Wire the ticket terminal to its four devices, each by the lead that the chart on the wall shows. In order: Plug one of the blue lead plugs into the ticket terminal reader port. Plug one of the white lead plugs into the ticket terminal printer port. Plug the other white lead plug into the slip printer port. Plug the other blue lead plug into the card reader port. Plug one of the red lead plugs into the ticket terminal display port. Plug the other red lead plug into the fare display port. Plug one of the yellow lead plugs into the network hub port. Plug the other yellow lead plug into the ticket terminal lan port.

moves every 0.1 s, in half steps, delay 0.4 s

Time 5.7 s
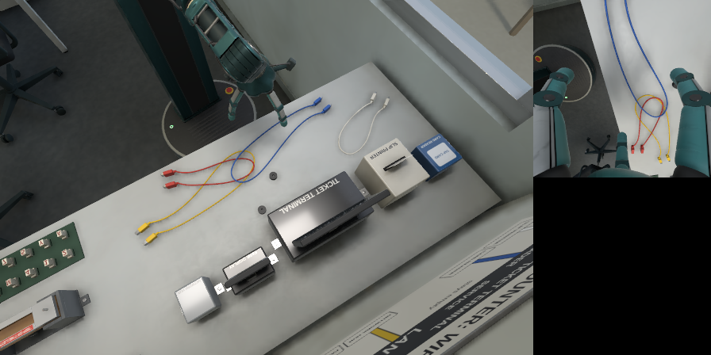C568 R493666368503600496481496402148t500416653i573542653m427542653e452599408

hold
R509498506502498500500t500506500i495497500m505497500
R522496514506494503500t500512500i490494500m510494500
R527494517502494500500t500511500i490494500m510494500
R522494516493498493500t500509500i491495500m509495500
R515494517484500485500t500506500i491495500m509495500
R513492519477500480500t500505500i491495500m509495500
R522484526478502474500t500505500i491495500m509495500
R538474537483504469500t500507500i491495500m509495500
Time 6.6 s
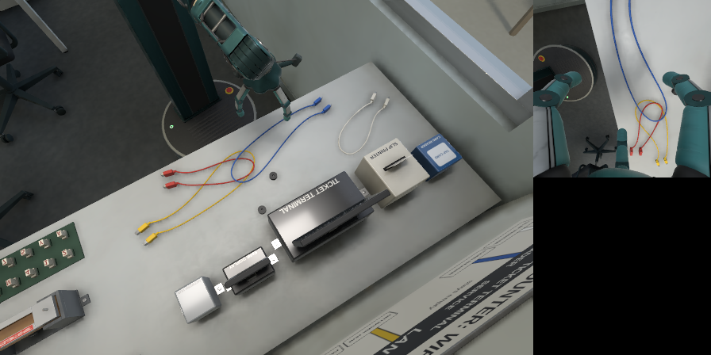C568 R497665371504600496484496401126t500429653i561535653m439535653e454599410

R551468546494508464500t500508500i491495500m509495500
R555468546504512466500t500508500i490494500m510494500
R553470542510514467500t500508500i490494500m510494500
R552472538515514470500t500508500i490494500m510494500
R549474533523514474500t500508500i490494500m510494500
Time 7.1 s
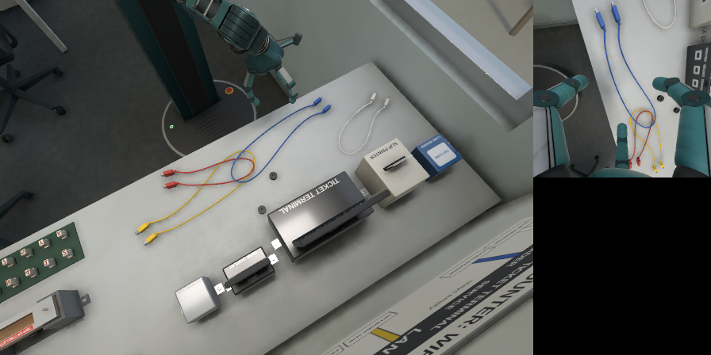C568 R506660379529594480477486404098t500439653i548528653m452528653e446611425

R548476527527514476500t500509500i489494500m511494500
R547482523530514481500t500512500i489494500m511494500
R545486520531514485500t500512500i494496500m506496500
R544488518532514490500t500513500i495497500m505497500
R542492516534514492500t500513500i496498500m504498500
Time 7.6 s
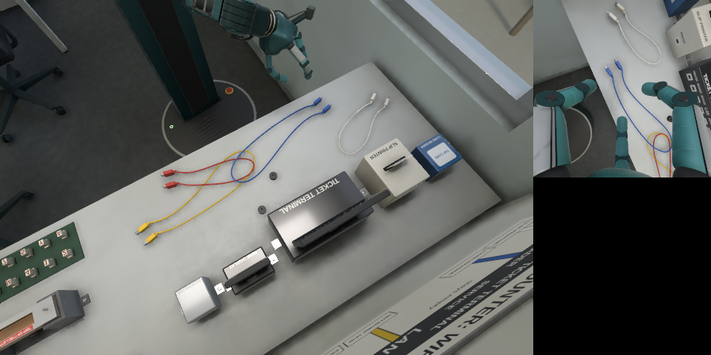C568 R521652389550586489463509407067t500451653i533519653m467519653e444613429

R543496512534512494500t500505498i492495497m508495497
R541500509535512498500t500513495i480489491m520489491
R538504505534510502500t500504499i496498499m504498499
R536508502533508506500t500511497i491495496m509495496
R530508501532506514500t500497503i511506505m489506505
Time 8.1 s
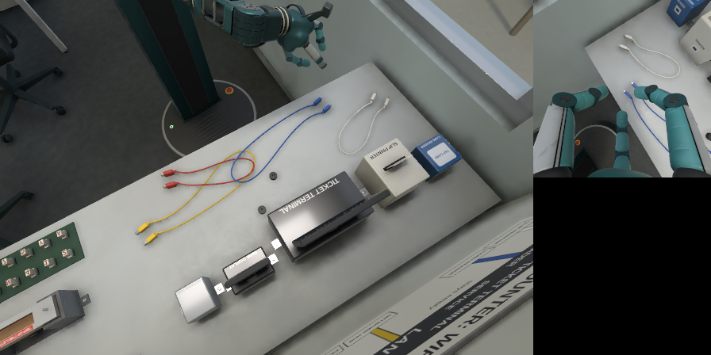C568 R533649395557582508454540421039t500470653i523514652m477514652e449610425

R522508500531504520500t500496502
R513508498529502521500
R507504497524500523500
R502504498517498517500
R500506500503498505500
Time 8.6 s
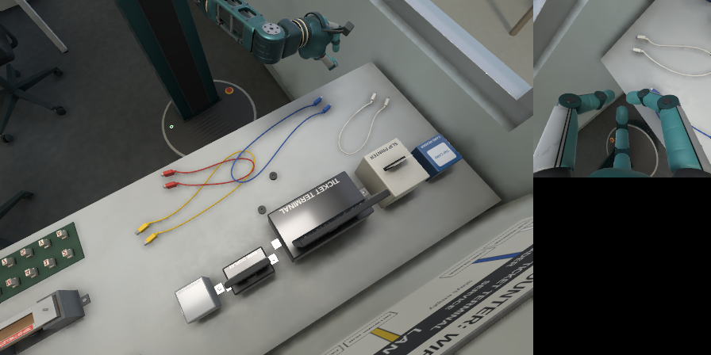C568 R542651396550581530444557440030t500475652i520511652m480511652e459600416

R500508500494500497500
hold
R500500502498500498500
R500500500
hold
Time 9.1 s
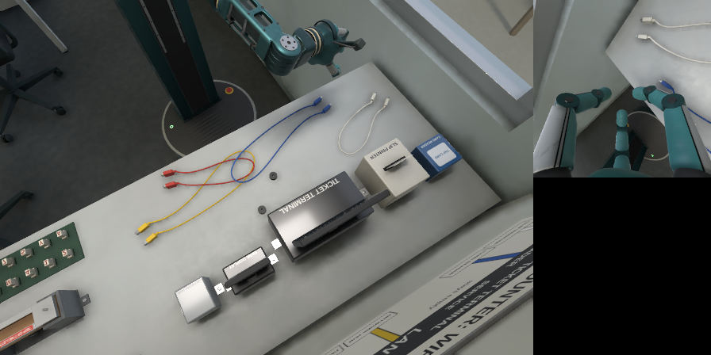C568 R543653396542582539438557446038t500473652i523514653m477514653e466591409

hold
hold
R500500502
R497500504 B502500500
R497500506 B503500500
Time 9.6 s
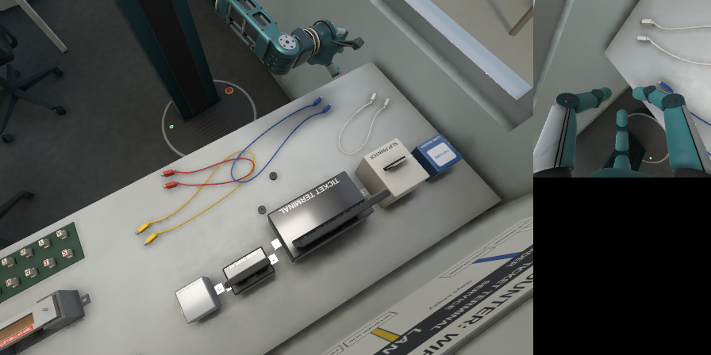C568 R543653396543582538439557445038t500473652i523514653m477514653e465591409

R497500506 B503500500
R495500505 B504500500
R492500509 B505500500
R492500509 B506500500
R492500511 B507500500
R492502513 B508500500
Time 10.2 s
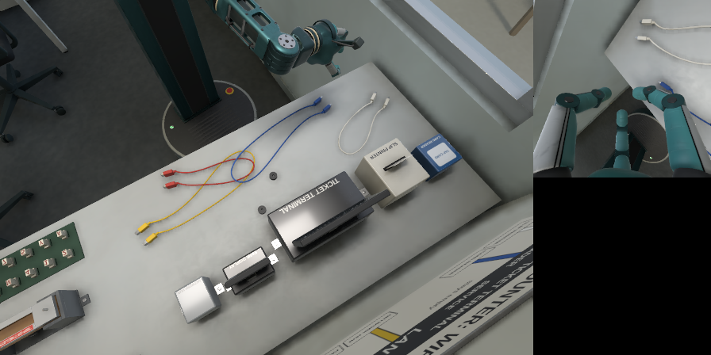C568 R543653396543582538439557445038t500473652i523514653m477514653e465594410

R492500513 B508500500
R489500514 B509500500
R487500516 B510500500
R487500518 B510500500
R487500518 B511500500
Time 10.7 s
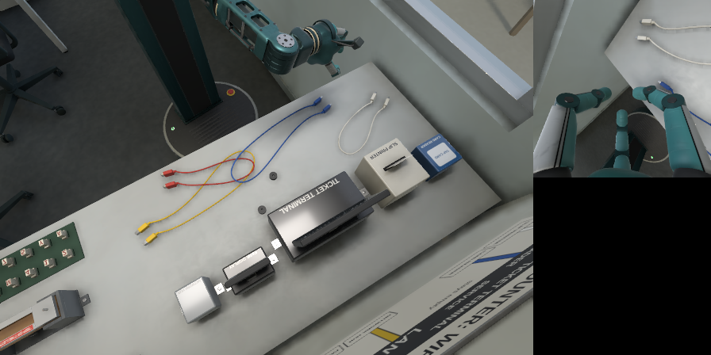C568 R543653396543582538439557445038t500473652i523514653m477514653e463599411

R486500520 B512500500
R486500520 B513500500
R486502520 B513500500
R484500522 B514500500
R482500523 B514500500
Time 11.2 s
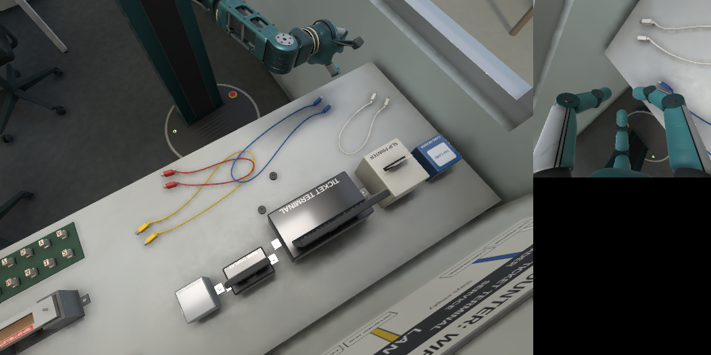C568 R543652396543582538439557445038t500473652i523514653m477514653e462605412

R482500523 B515500500
R482500523 B515500500
R481500525 B516500500
R481502525 B516500500
R481500527 B516500500
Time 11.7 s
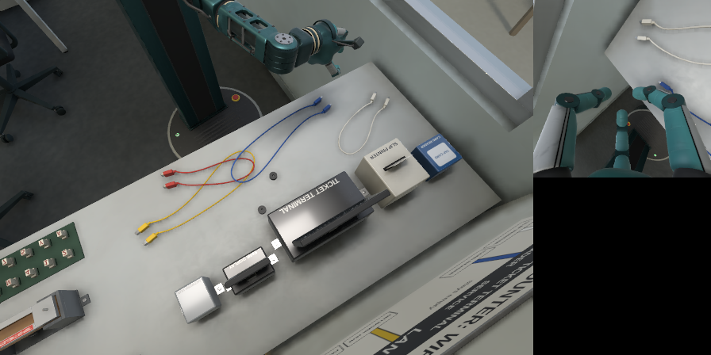C568 R543653396543582538439557445038t500473652i523514653m477514653e461610412

R481500527 B516500500
R481500527 B517500500
R479500527 B517500500
R479500527 B517500500
R481500527 B517500500
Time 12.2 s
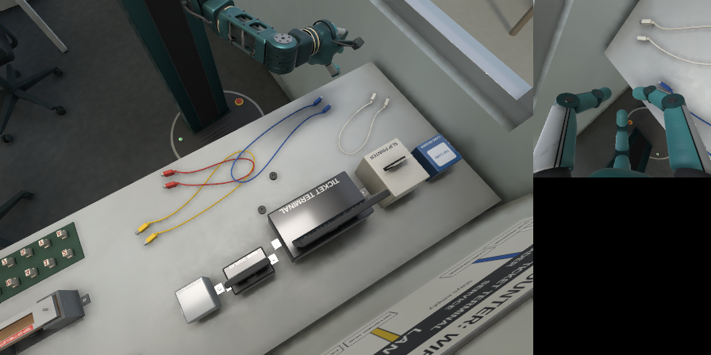C568 R543653396543582538439557445038t500473652i523514653m477514653e461615412

R481500527 B518500500
R479500527 B518500500
R479500527 B518500500
R479500527 B517500500
R479500529 B517500500
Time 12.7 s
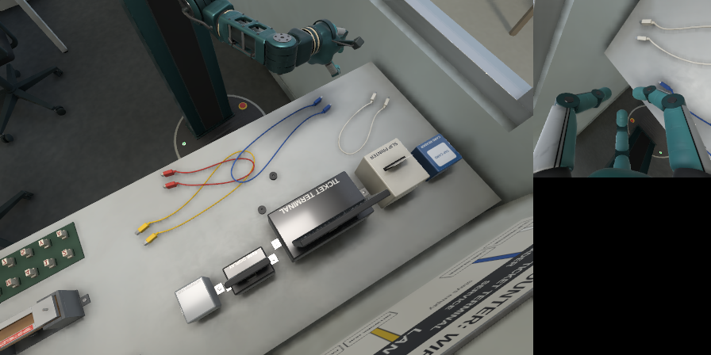C568 R543653396543582538439557445038t500473652i523514653m477514653e460618411

R479500529 B517500499
R481500527 B517500499
R481500525 B517500500
R481500525 B517500500
R481500525 B516500500
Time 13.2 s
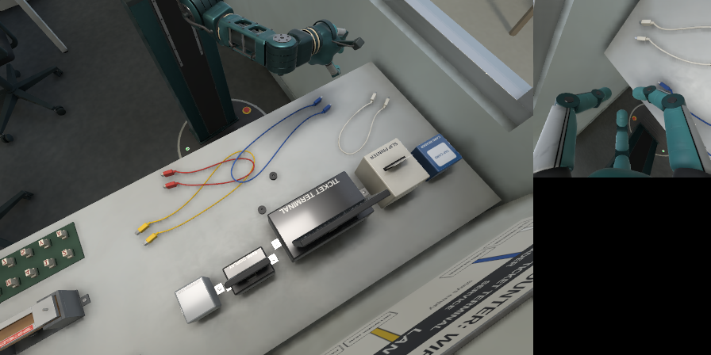C568 R543653396543582538439557445038t500473652i523514653m477514653e459620410

R481500525 B515500500
R481500527 B515500500
R481500525 B515500500
R484500523 B515500500
R484500522 B514500500
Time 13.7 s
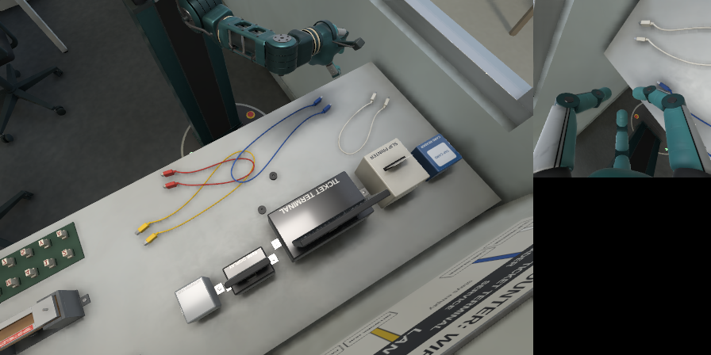C568 R543653395543582538439557446038t500473652i523514653m477514653e459621409

R484500520 B513500500
R484500520 B513500500
R486500520 B512500500
R487500518 B511500500
R487500516 B511500500
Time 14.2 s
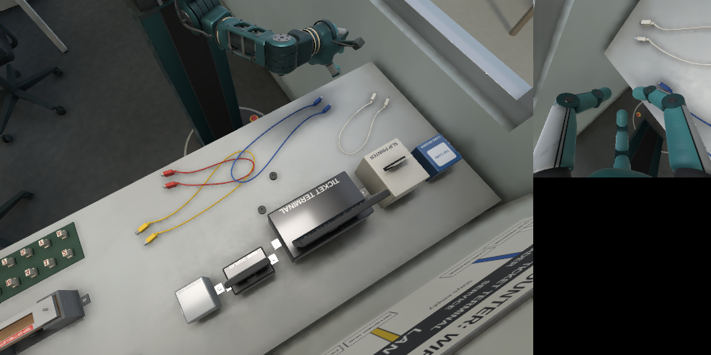C568 R543653396543582538439557446038t500473652i523514653m477514653e458621407

R487500516 B510500500
R489500514 B509500500
R489500514 B509500500
R492500513 B508500500
R492500511 B507500500
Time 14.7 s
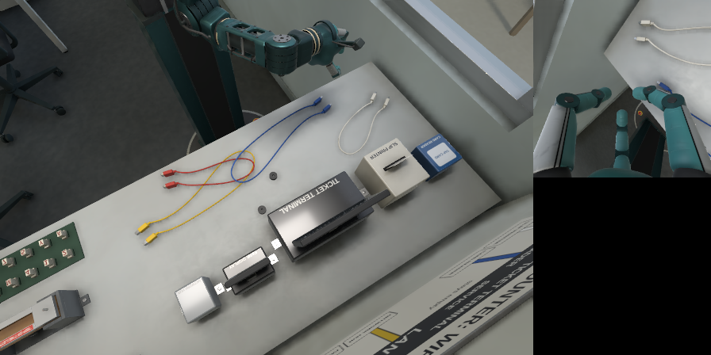C568 R543653395543582538439557446038t500473652i523514653m477514653e457621406

R492500509 B506500500
R494500509 B505500500
R495500507 B504500500
R495500507 B504500500
hold
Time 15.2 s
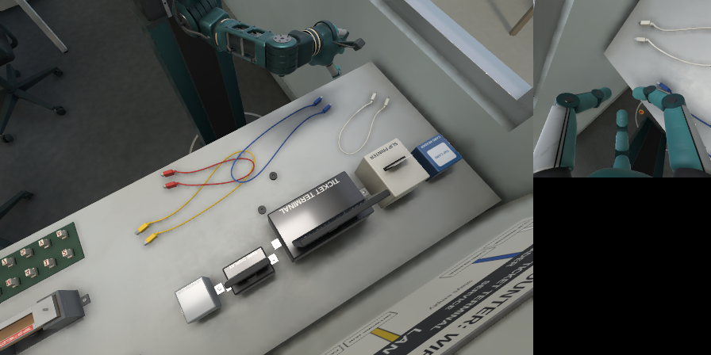C568 R543653395543582538439557446038t500473652i523514653m477514653e456621405

R500500502 B502500500
R498500502
hold
R498500502
R497500504 B500500502
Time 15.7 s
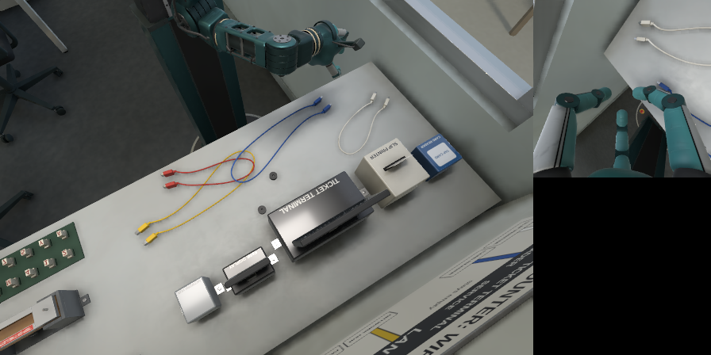C568 R543653395543582538439557446038t500473652i523514653m477514653e456620405

R497500504
B500500503
R500500498500502500500 B500500504
B500500505
R499500496 B500500505
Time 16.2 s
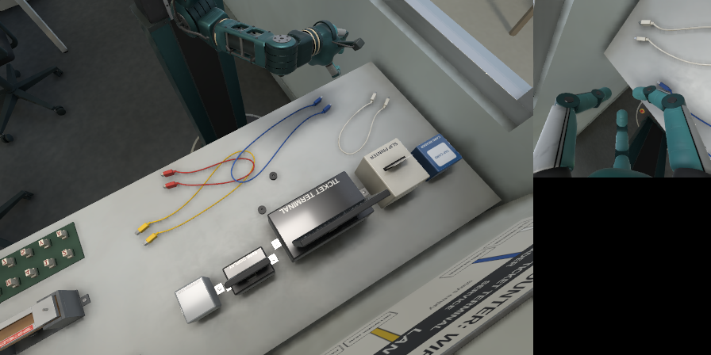C568 R543653396543582538439557445038t500473652i523514653m477514653e456620405

R499500494500502500500 B500500506
R499500494 B500500506
R499500494500502500500 B500500507
R497500491500502500500 B500500508
R497500491500502500500 B500500509
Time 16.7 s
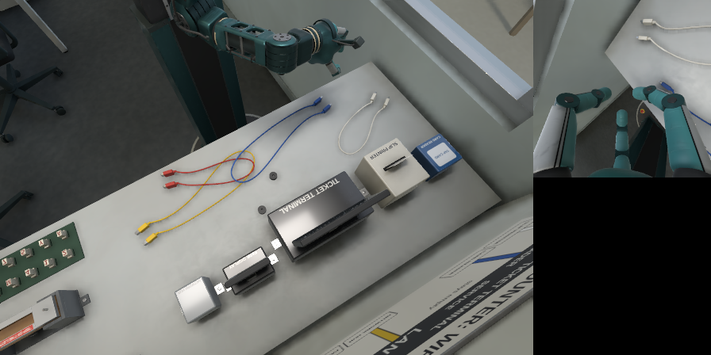C568 R543653397543582538439557445038t500473652i523514653m477514653e456620405

R497500491500504500500 B500500509
R497500491 B500500509
R498500489500504500500 B500500510
R498498487500504500500 B500500511
R498500487500504500500 B500500511
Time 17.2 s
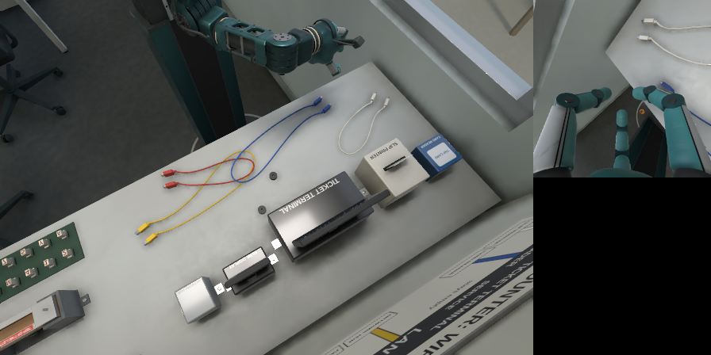C568 R543653397542582539440558445038t500473652i523514653m477514653e456620406

R498500487500504500500 B500500512
R499500486500504500500 B500500513
R499500486500504500500 B500500513
R497500485500506500500 B500500513
R497500485500506500500 B500500514
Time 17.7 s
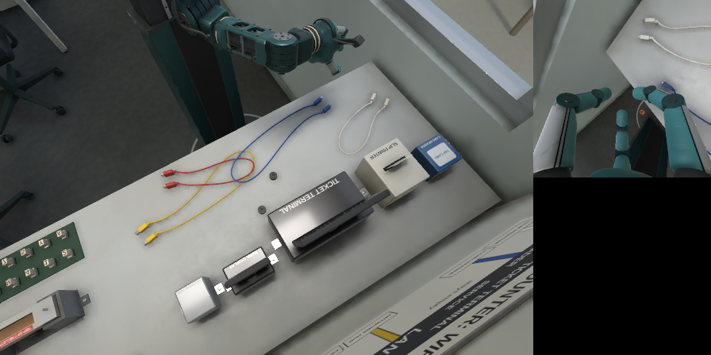C568 R543653398542582539440558445038t500473652i523514653m477514653e457620407

R497500483500506500500 B500500515
R497500481500506500500 B500500516
R497500483498506500500 B500500516
R497500483498506502500 B500500517
R495500481500506502500 B500500517
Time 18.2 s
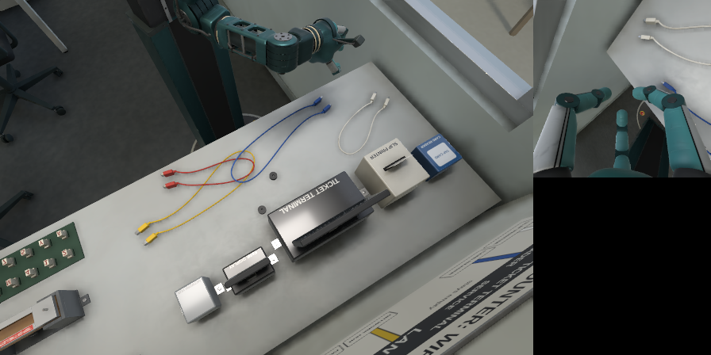C568 R543653398542582540440558445038t500473652i523514653m477514653e457620408

R496500479500506500500 B500500517
R496500477500506500500 B500500518
R496500479500506500500 B500500519
R498500479500508500500 B500500519
R496500479500508500500 B500500519
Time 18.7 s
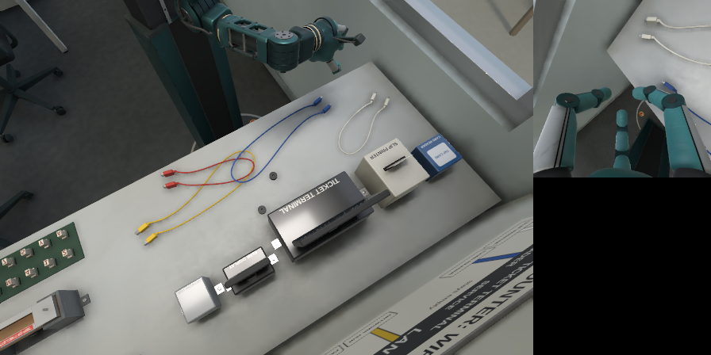C568 R543653398542582539440557444038t500473652i523514653m477514653e458620409

R496500477500508500500 B500500520
R496500477500508500500 B500500521
R496500475500508500500 B500500521
R494500475500508500500 B500500521
R494500475500508500500 B500500521
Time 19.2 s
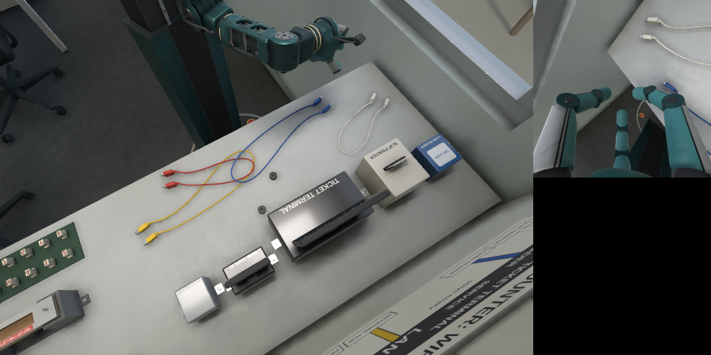C568 R543653399542582540441558444038t500473652i523514653m477514653e460620410

R494500475500508502500 B500500522
R496500475498508502500 B500500522
R497500473498510500500 B500500523
R495500473500510500500 B500500523
R495500473500508500500 B500500523
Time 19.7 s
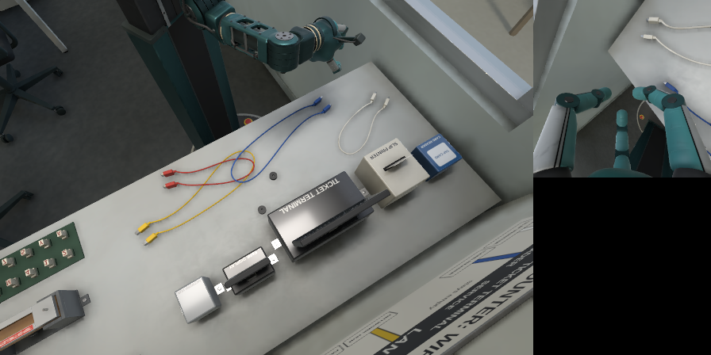C568 R543653399542581540441558444038t500473652i523514653m477514653e461620411

R495500473500508500500 B500500524
R495500473500510500500 B500500524
R495500473500510500500 B500500524
R495500471500510500500 B500500524
R495500471500510500500 B500500525
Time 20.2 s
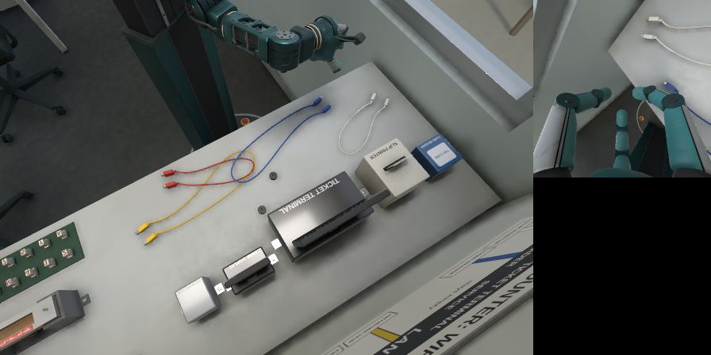C568 R543653399542582540441558443038t500473652i523514653m477514653e462620413

R495500471500510502500 B500500525
R493500470498508502500 B500500525
R493500468498510500500 B500500525
R495500469500510500500 B500500525
R495500471500510500500 B500500525
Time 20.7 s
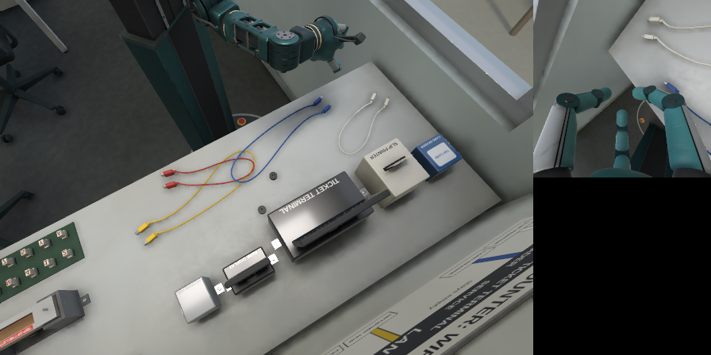C568 R544653400542581540441558444038t500473652i523514653m477514653e464620414

R495500471500510500500 B500500525
R493500470500510500500 B500500525
R495500469500510500500 B500500526
R495500469498510500500 B500500526
R493500468498510502500 B500500526
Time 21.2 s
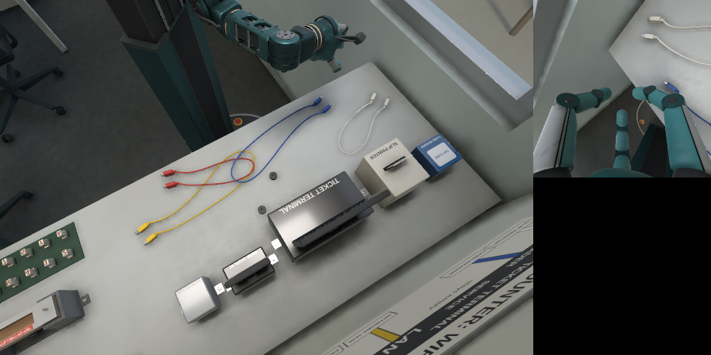C568 R543653400541582540441558443038t500473652i523514653m477514653e465621416

R493500468500510502500 B500500525
R495500469500510500500 B500500526
R495500469500510500500 B500500526
R493500468500510500500 B500500526
R493502468500512500500 B500500525
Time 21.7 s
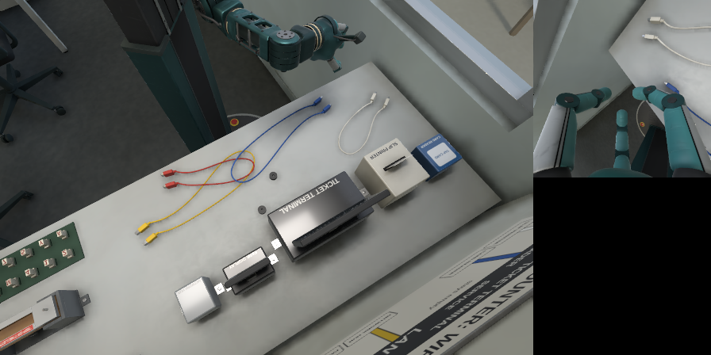C568 R543653400541582540441557443038t500473652i523514653m477514653e467621417

R495502469500512500500 B500500525
R495500471500510502500 B500500526
R493498470498510502500 B500500525
R493500468498510500500 B500500525
R495500469500510500500 B500500525
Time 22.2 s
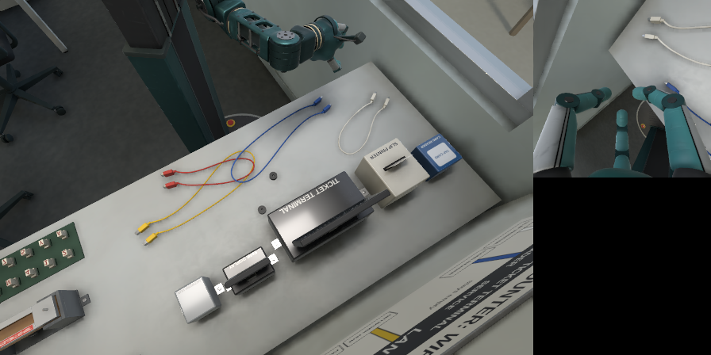C568 R543653400542582540441558444038t500473652i523514653m477514653e468621418

R495500469500510500500 B500500525
R493500470500510500500 B500500524
R493500470500510500500 B500500524
R495500471500510500500 B500500524
R495500471500510500500 B500500524
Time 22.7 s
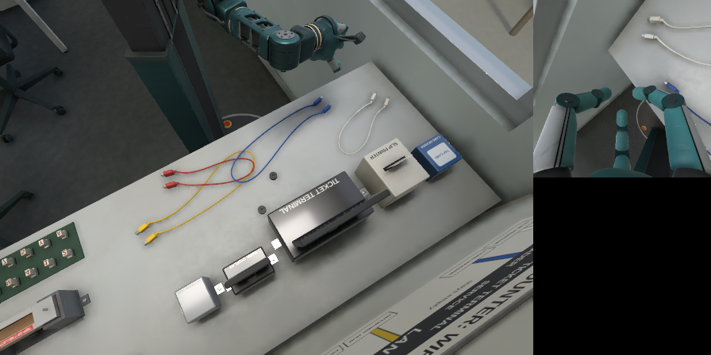C568 R544653400541582540441558443038t500473652i523514653m477514653e469621419

R495500471500508502500 B500500524
R495500471500508502500 B500500524
R495500471500510500500 B500500523
R495500473498510500500 B500500522
R495500473498510500500 B500500522
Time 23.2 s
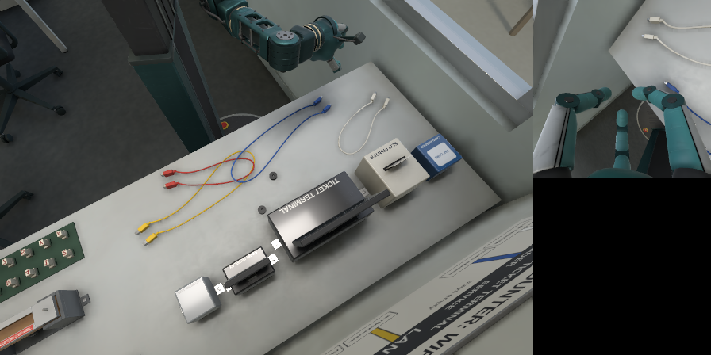C568 R543653400542582540441558444038t500473652i523514653m477514653e470621419

R495500473500510500500 B500500522
R495500473500508500500 B500500522
R495500473500508500500 B500500522
R497500473500508500500 B500500521
R496500475500508500500 B500500520
